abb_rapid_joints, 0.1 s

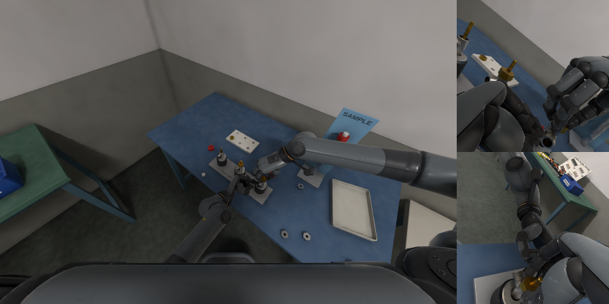R joints 47 75 -69 120 102 -46 -52, 434 -153 121, -1 -2 -100, -7 100 -1, 17, tips 16 30 123, 25 64 125, 6 64 124, -13 40 59. L joints -15 8 -43 103 37 -12 40, 427 -115 86, 9 -96 -26, -100 -9 0, 0, tips 23 -44 81, 23 -46 123, 6 -44 75, -13 -40 67. Torso joints 798. Base. Head 0 52. Camera 125 0 696, 62 0 -79, 0 -100 0
T_ROB_R: MoveAbsJ [47.0,74.7,-68.7,120.4,101.7,-46.4,-52.0], vmax, fine, tool0;
T_ROB_R: g_MoveTo 17.0;
T_ROB_R: Set_thumb [15.8,30.3,123.2];
T_ROB_R: Set_index [25.1,64.0,124.6];
T_ROB_R: Set_middle [5.6,63.6,123.9];
T_ROB_R: Set_ring [-13.3,40.5,59.4];
T_ROB_L: MoveAbsJ [-14.6,8.0,-42.5,103.2,36.8,-12.1,39.9], vmax, fine, tool0;
T_ROB_L: g_MoveTo 0.0;
T_ROB_L: Set_thumb [23.5,-44.4,80.5];
T_ROB_L: Set_index [23.3,-45.5,123.0];
T_ROB_L: Set_middle [5.6,-44.0,75.3];
T_ROB_L: Set_ring [-13.1,-40.1,66.7];
Set_torso [798.4];
Set_base [0.0,0.0,0.0];
Set_head [0.0,51.9];

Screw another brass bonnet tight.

T_ROB_R: MoveAbsJ [42.1,79.9,-71.1,128.5,78.3,-33.1,-18.6], vmax, fine, tool0;
T_ROB_R: g_MoveTo 1.8;
T_ROB_R: Set_thumb [19.4,54.3,114.5];
T_ROB_R: Set_index [24.1,51.1,120.4];
T_ROB_R: Set_middle [5.6,52.8,119.2];
T_ROB_R: Set_ring [-13.3,41.5,56.9];
T_ROB_L: MoveAbsJ [-14.7,7.7,-42.5,103.0,36.6,-12.1,39.8], vmax, fine, tool0;
T_ROB_L: Set_thumb [23.3,-43.8,79.9];
T_ROB_L: Set_index [23.4,-44.6,122.7];
T_ROB_L: Set_middle [5.6,-43.6,75.5];
T_ROB_L: Set_ring [-13.0,-40.2,66.6];
